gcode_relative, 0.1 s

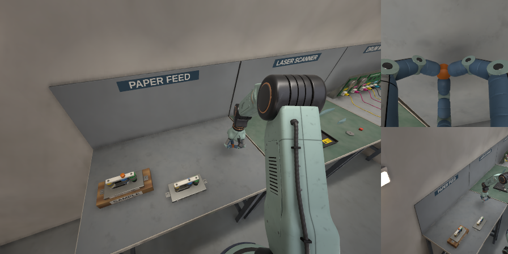R 505 -197 924, 1 -1 -100, 74 67 0, 12, tips 0 -15 131, 11 7 131, -13 6 131. Base. Camera 50 187 1571, 71 -20 -67, -27 -96 0

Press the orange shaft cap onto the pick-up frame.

G91 G1 X-9.9 Y21.6 Z3.1 A0.1 B-0.3 C1.8 S0.0
